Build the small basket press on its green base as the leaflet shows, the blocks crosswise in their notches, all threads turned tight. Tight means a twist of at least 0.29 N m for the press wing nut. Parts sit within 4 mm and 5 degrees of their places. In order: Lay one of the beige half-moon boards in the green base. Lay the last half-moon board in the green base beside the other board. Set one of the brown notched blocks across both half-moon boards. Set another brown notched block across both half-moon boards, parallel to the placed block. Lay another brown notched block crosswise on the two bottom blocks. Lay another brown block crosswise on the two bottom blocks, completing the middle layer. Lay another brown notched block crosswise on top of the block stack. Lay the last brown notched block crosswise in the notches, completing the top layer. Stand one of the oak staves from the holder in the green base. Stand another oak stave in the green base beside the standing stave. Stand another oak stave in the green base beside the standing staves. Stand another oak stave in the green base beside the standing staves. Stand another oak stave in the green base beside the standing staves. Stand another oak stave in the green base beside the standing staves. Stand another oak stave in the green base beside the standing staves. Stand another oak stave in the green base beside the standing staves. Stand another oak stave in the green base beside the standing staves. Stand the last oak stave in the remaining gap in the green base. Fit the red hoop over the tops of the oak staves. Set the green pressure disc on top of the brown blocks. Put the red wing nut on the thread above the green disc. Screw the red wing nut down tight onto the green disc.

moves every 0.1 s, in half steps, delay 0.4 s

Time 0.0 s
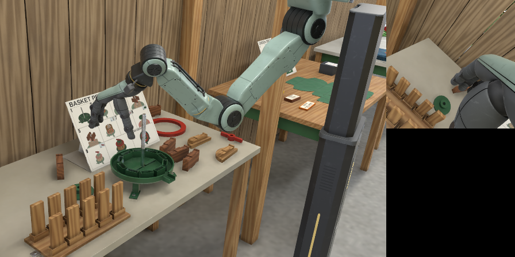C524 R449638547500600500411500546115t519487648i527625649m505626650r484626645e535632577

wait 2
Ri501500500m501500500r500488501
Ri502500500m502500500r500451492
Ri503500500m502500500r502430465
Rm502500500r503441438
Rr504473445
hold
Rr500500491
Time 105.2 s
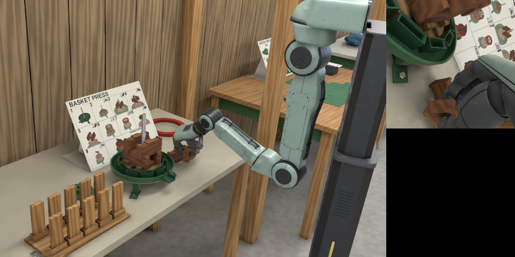C524 R510709656519589541409500542020t519534648i530573650m508574650r487552567e596681577

R500482500e500484500
R500466500e500466500
R500454500e500458500
R500450500e499458502
R500452500e499458502
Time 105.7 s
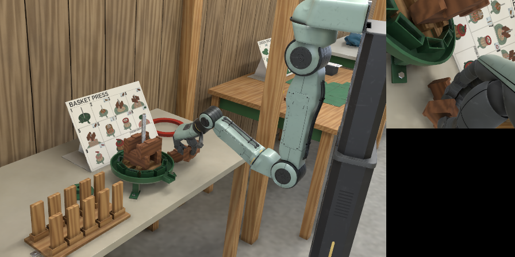C524 R510708656519589541409500542020t519534648i530573650m508574650r487552567e596681577

R500458500e500458500
R500462500e501458498
R500470500e504458498
R500484500e504474498
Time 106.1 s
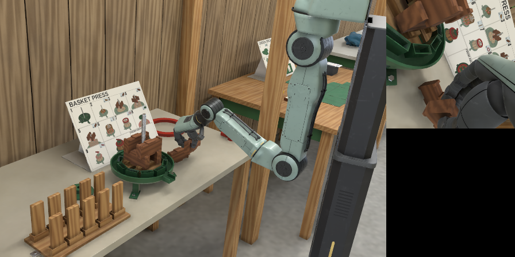C524 R510699656519589541409500542020t519534648i530573650m508574650r487552567e596673578

hold
hold
hold
hold
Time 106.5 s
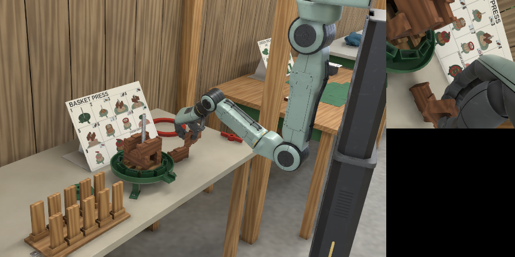C524 R510690656519589541409500542020t519534648i530573650m508574650r487552567e596663578

R494486492501488498500
R486476483501474498500
R480464477502462501500
R475458473502454501500
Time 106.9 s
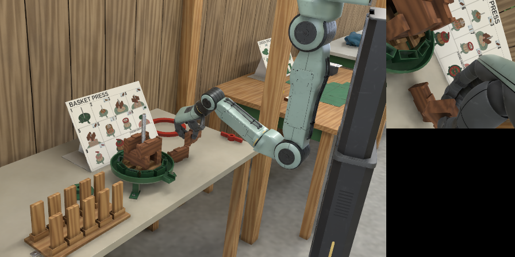C524 R510690656519589541409500542020t519534648i530573650m508574650r487552567e596662577

R472454471500450500500
R470454471500450500500
R467456471500450500500
R467462471501450498500
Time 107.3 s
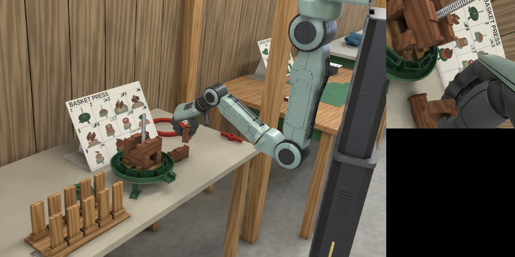C524 R506684652510588546402500521020t519534648i530573650m508574650r487552567e596662577

R465464470500450500500
R464470469500450500500
R462478467500450500500
R459486465500448500500
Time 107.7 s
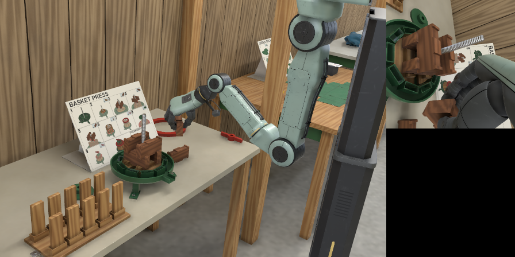C524 R498674646492588547402500483020t519534648i530573650m508574650r487552567e592662580

R455494464499448502500
R455502464499452502500
R464506469500462500500
R473506476498474499500
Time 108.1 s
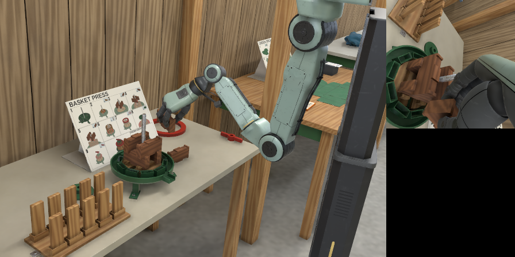C524 R489669638474587542415501447020t519534648i530573650m508574650r487552567e584661587

R486504488497486500500
R497500497
hold
hold
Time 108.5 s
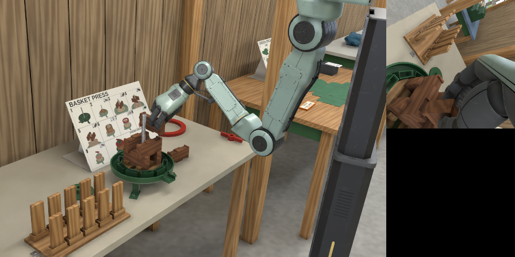C524 R480669631462587532437501422020t519534648i530573650m508574650r487552567e577660593

R501504498
R500508497499502502500
R500510497
R501512498497502500500
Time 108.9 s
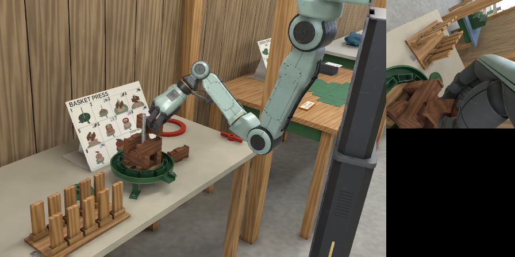C524 R479670630461587529440500420020t519534648i530573650m508574650r487552567e575659594

R501514498497502500500
R500516500
R500516500t503527491m500487494
R501514498
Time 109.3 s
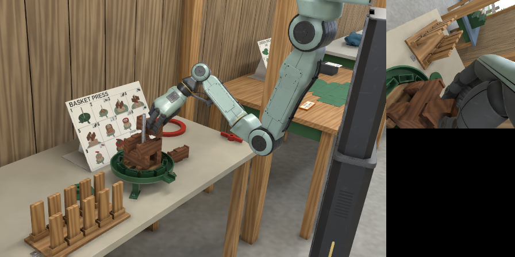C524 R479672629461587529439499421020t519534648i530573650m508574650r487552567e576660593

R501510498
R500506500
hold
hold
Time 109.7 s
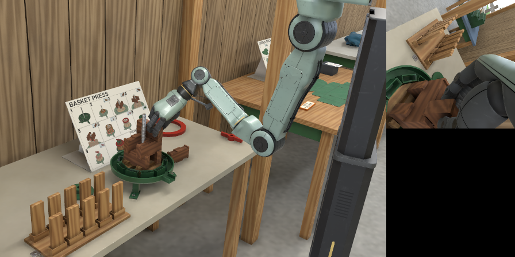C524 R479675629461588528439498421020t519534648i530573650m508574650r487552567e577660592

Rt501514497i499492498m499493497
Rt501500500i500499500m500499500
Rt500499500i500501500m500501500
hold
Rt500500499i500501500m500501500
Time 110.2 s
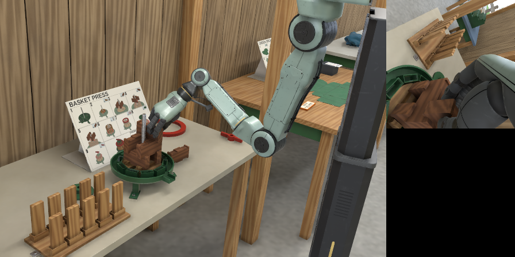C524 R479676629461588528439498421020t519534648i530573650m509574650r487552567e578660592

R500502500i500501500m500501500
Rt500496500i500505500m500505500r500500501
Rt501492500i500511499m500510499r500498505
Rt501491500i500511499m500510499r500499506
Rt501496500m500506500r500499506
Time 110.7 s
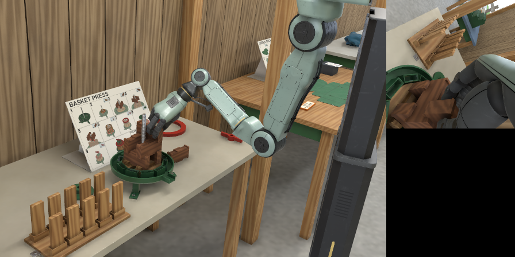C524 R479676629461588528439498421024t519532649i531575651m509575650r487552567e578660592

Rt500500501i500502500r500499506
Rr500498505
Rt500502500r500498504
Rr500499503
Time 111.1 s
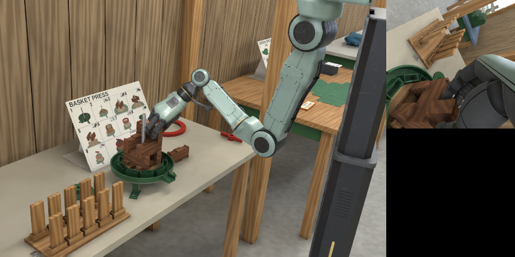C524 R479677629461588528439498421040t519525648i531584650m509584649r487551571e578660591

R500492500
R500480500
R500468500
R502456501
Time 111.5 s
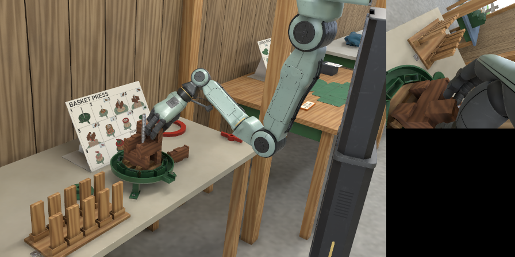C524 R479677629461588528439498421043t520525649i531587650m509587650r487549578e578660591

R510454516497510497500
R523458541494526495500
R536470560491538492500
R542484571488546490500
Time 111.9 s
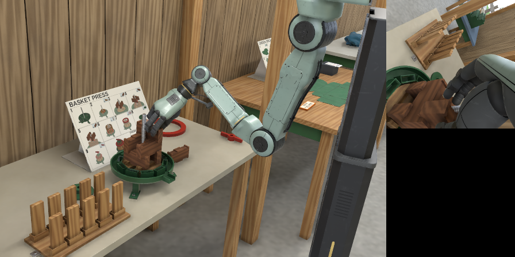C524 R479672629461588528439498421042t520526649i531587650m509587650r487548580e577660593

R544500572488550490500
R539516571488552490500
R536532565487552491500
R530544560487552494500
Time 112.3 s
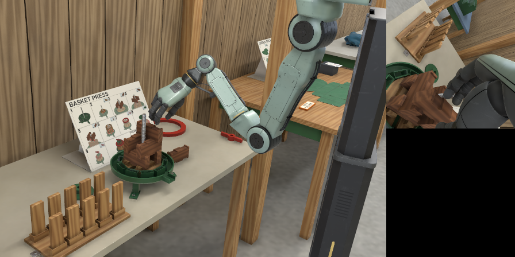C524 R484664637469590530426497433042t520526649i531587650m509587650r487548580e575659596

R527554555488552495500
R523560549487552497500
R519562548486550498500
R518562547487550500500
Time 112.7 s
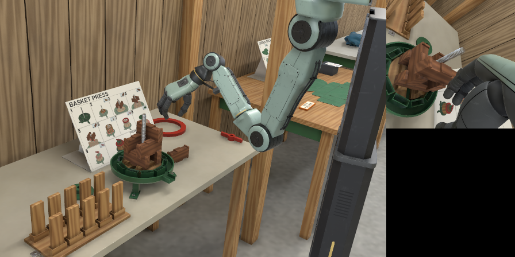C524 R494667652487595528406498467042t520526649i531586650m509587650r487548580e577659598

R518566547486552501500
R518570547486552504500
R518574547488550505500
R521580550488550505500
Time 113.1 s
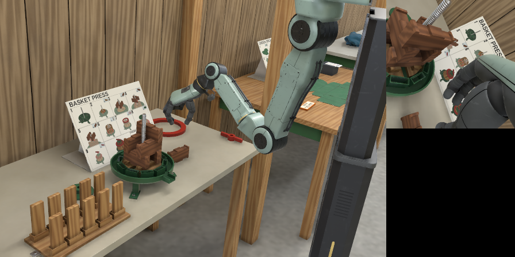C524 R500679664500598519400499506042t520526649i531586650m509587650r487548580e580660596

R519574545490546505500
R512558535495534506500
R507536522499520504500
R503516508
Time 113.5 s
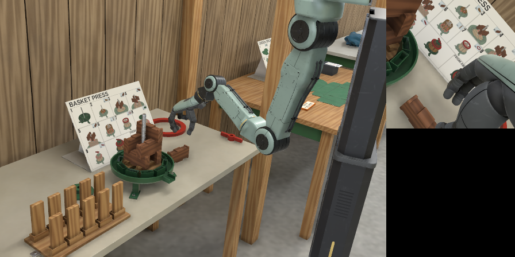C524 R504694674503600507410500544042t520526649i531586650m509586650r487548580e582660595

hold
hold
R500500500500500500500
R500502500t500501500i500499500m499498500
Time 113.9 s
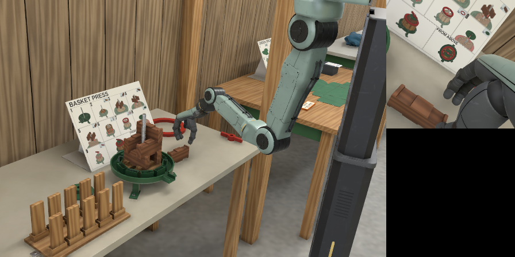C524 R507707682500600500425500566042t520526649i531586650m509586650r487548580e582660596

R499516502t500504500i500496500m499495500
R499530502i500496500m500495500
R499536502t500504500i500496500m500495500
R499536502t500504500i500496500m500495500
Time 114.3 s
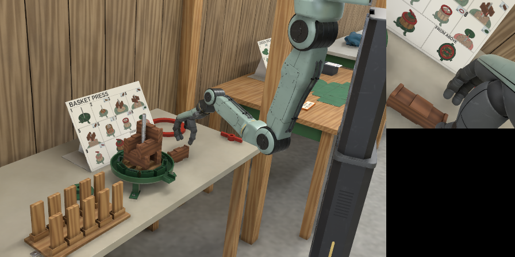C524 R507707682500600500425500567041t520526649i531586650m509586650r487548580e582660596

R500534500i500496500m500495500
R500530500t500504500i500495500m500495500
R500520500t500504500i500495500m500495500
R500506500t500499500i500495500m500495500
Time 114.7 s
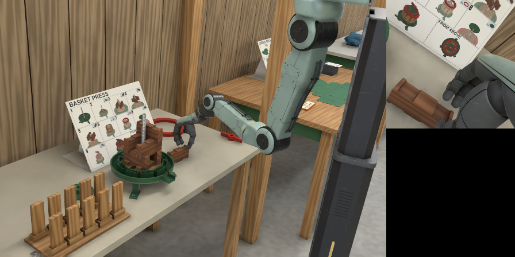C524 R507714682500600500425500566032t520530649i531582650m508580650r487548580e582660596

Ri500495500m500500499
Rt500502500i500499500m500499499
Rt500514497i499497499m500495498r500500498
Rt502524493i499492497m499489496r500500496
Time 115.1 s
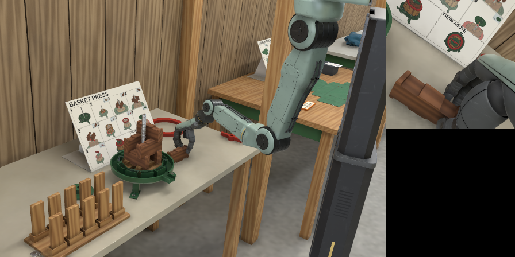C524 R507719682500600500425500566024t520533649i531576650m508575650r487548580e582660596

Rt503530490i498488495m499486494
Rt503528491i498487495r500500496
R500498500m499485494r500500497
R500484500r500500497
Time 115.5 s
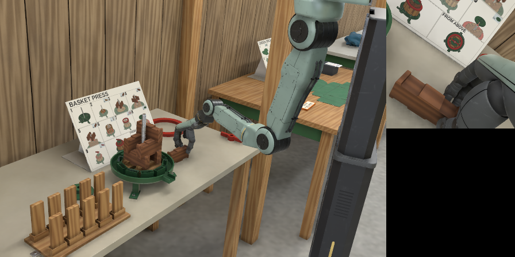C524 R507719682500600500425500566022t520533649i531574650m508574650r487548579e582660596

R500468500r500501497
R497450500
R492434501t502528491m500487494r500501497
R470420504498498499500
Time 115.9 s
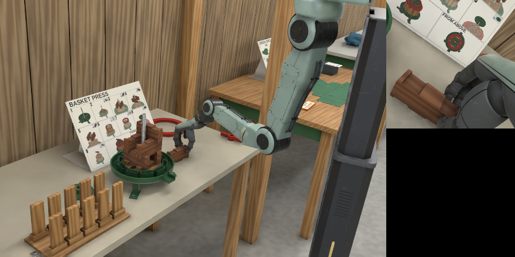C524 R507719682500600500425500566020t520535649i530574649m508573649r487548574e582660596

R445412505498494499500r500501497
R429412505498490499500
R421416503500486500500
R415422498499478502500r500501499
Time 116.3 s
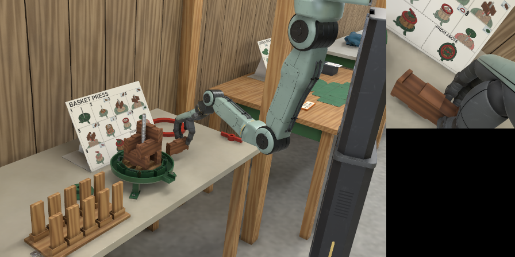C524 R504704683500600500425500566020t520535649i530574649m508573650r487550570e580660598

R409428493499472502500
R404436489499464502500
R398448483499458502500
R399460476499452502500
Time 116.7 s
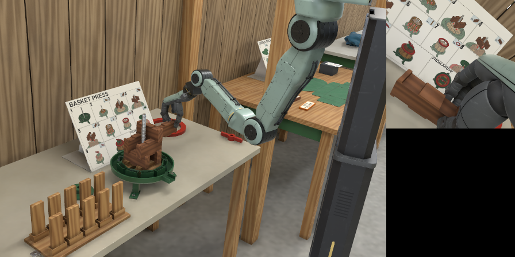C524 R489688683500600500419500559020t520535649i530574649m508573650r487551568e572656605

R406470469497448500500
R414478462499448502500
R422482456497448503500
R431484443497448503500
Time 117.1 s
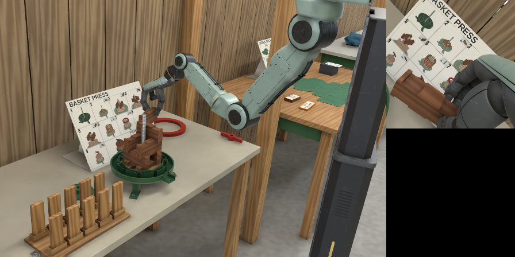C524 R467675680500600500406501533020t520535649i530574649m508573650r487551567e557647616

R440482429499450502500
R455480411499450502500
R474476398497450500500
R499482394497450500500t501528491m499486494
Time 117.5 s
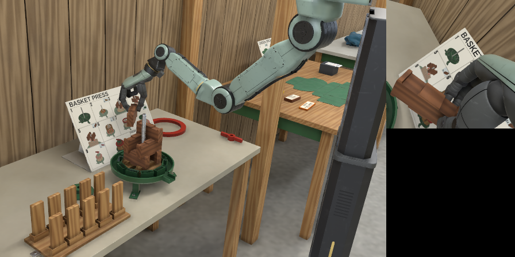C524 R449670671501600499400501493020t520535649i530574649m508573650r487551567e542636624

R522490395497452500500
R544506406497450500500
R555518421497450497500
R549522447497460497500
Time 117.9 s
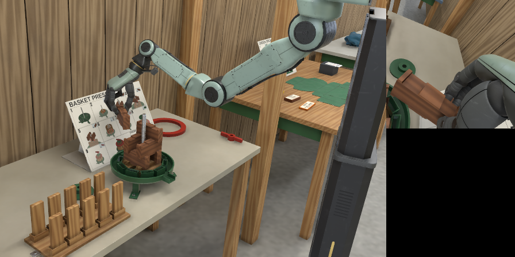C524 R440666651502600499410501456020t520535649i530574649m508573650r487551567e533629623

R535520469497474497500
R519512487497486497500
R505504497
hold
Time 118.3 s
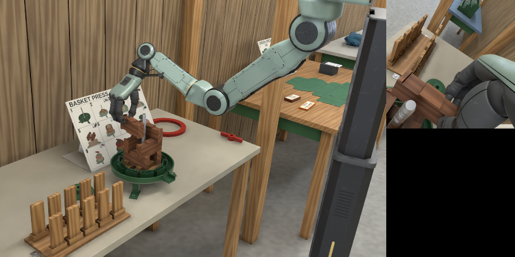C524 R449667631502600499433501426020t520535649i530574649m508573650r487551567e534634616

hold
R503502500500500500500
R501506498
R501510498502498501500
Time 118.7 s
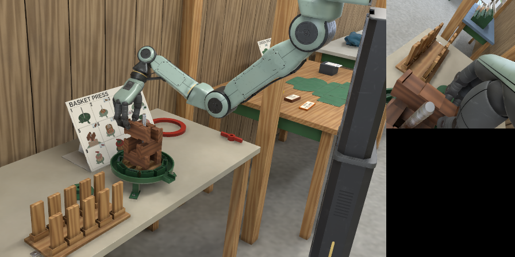C524 R452669629503600498440500420020t520535649i530574649m508573650r487551567e536636614

R501512498502496504500
R501514498
R501514498
R500514500
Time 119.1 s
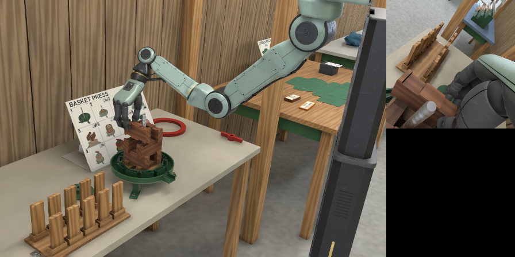C524 R452670628502600499440500420020t520535649i530574649m508573650r487551567e536636614

R500512500t500528491
R500510500
R500506500
hold
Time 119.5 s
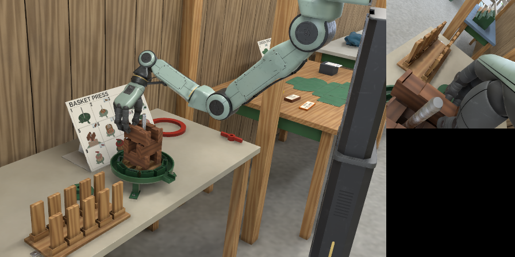C524 R453674628501600499441500419020t520535649i530574649m508573650r487551567e537637613

hold
R500502500t500514496i499494498m500493497
Rt501500500i500499500m500499500
Rt500499500i500501500m500501500
hold
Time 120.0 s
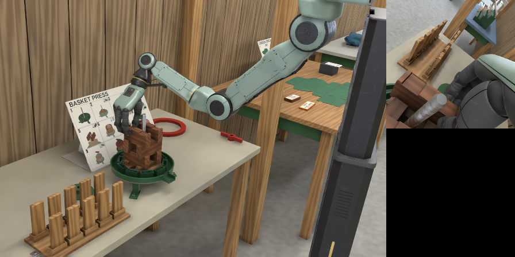C524 R453675628501600499441500419021t520534649i530575650m508574650r487551567e537638613

Rt499500500i500501500m500501500
Ri500501500m500501500
Rt500496500i500505500m500505500r500500501
Rt500492500i500509500m500512500r500498506
Ri500509500r500499506
Rt500497500m500506500r500499506
Rr500499506
Rr500499505
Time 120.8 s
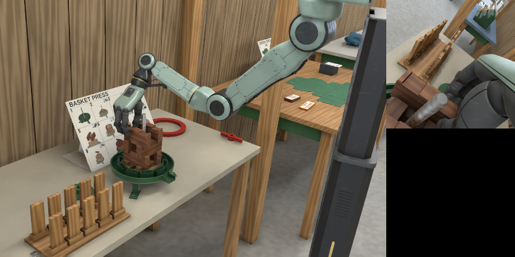C524 R453676628501600499441500419029t519530649i530579650m508578650r487551568e537638613

Rr500499504
hold
R500488500
R500470500
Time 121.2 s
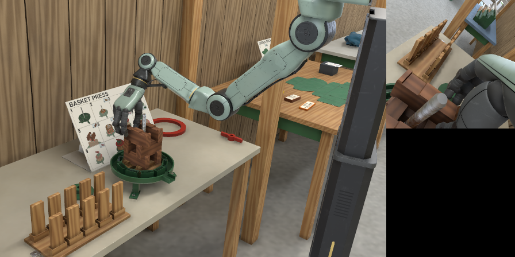C524 R453676628501600499441500419042t519525649i530586650m508587650r487549578e537638613

R501456498
R501452498
R500464500
R500484500
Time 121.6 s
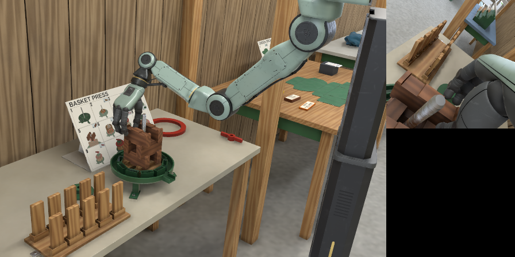C524 R453674628501600499441500419042t519525649i530586650m508587650r487548579e537638613

hold
hold
hold
Rt500496501i500506502m500495497
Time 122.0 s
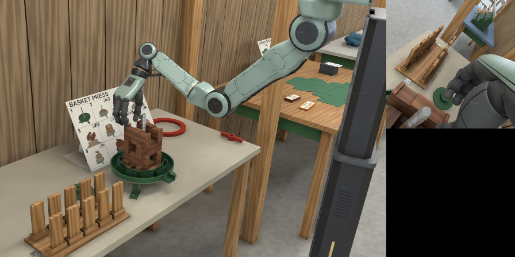C524 R453665628500600499441500419042t519525649i530586650m508587650r487548579e536636614

Rt500485502i497519503m499480484
Rt500472501i493530501m499469464
Rt500470498i492528497m500473454
Rt501477496i493519495m501487462
Rt500488497i495509497m501496480
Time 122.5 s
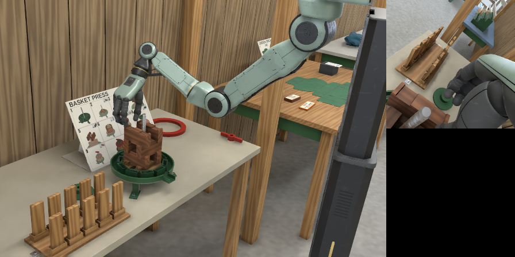C524 R453665628501600499441500419045t519523650i530590651m508583648r487548579e536636614

Rm500498492
Ri499501500m500500495
Rm500501496
R495498493502500501500t500507501i500498501
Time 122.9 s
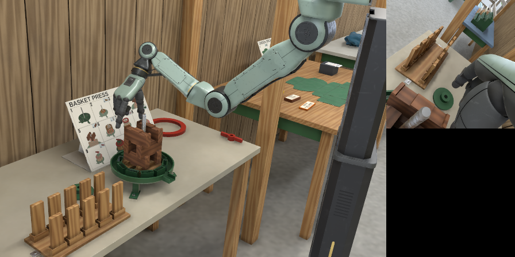C524 R453665628501600499441500419078t520490648i521623649m508552597r487548579e536636614

R483494474t500510501i500495501
R472492450502500501500t500512501i500492502
R467490422503500503500t500511500i500490501
R472496401503500505500t500511500i500490500
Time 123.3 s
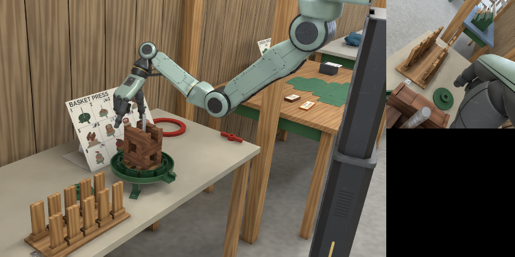C524 R453665628501600499441500419082t519487647i519625648m508552590r487548579e536636614

R487514393503500505500t500511500i500489500
R502532396503502505500t500511500i500490500
R510544400t500511500i500490500
R514552404502500504500t500510500i500490500
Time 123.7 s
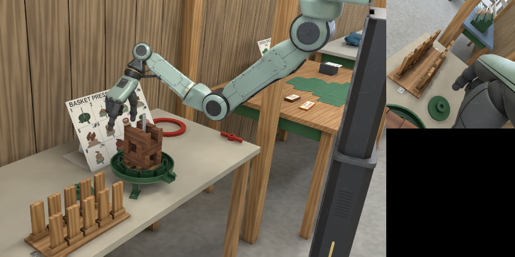C524 R446663615499600501441500419062t519502649i520614650m508552590r487548579e533636609

R516558405t500510500i500489500
R517560407502500501500t500507500i500489500
R517558407500500503500t500502500i500496500
R519552414502500504500t500497500i500499500
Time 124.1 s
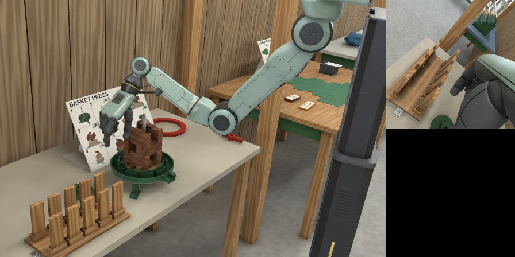C524 R446671592496600504441501419042t519516649i520601650m508552590r487548579e538644596

R515540434t501500500i500497500
R509526455t501505499i501493499
R504512480499500502500t500501500i500499500
Rt499500500i500499500
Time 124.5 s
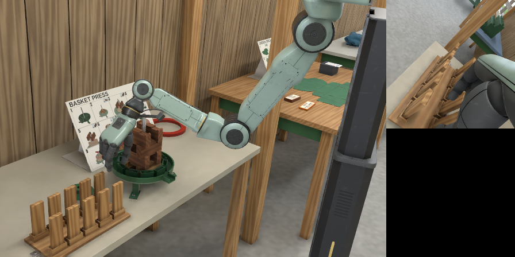C524 R450684571494600505441501419029t519523649i520591650m508552590r487548579e547651586

Rt499500500i499501500
Rt500501500
R500504500
R500518500500502500500
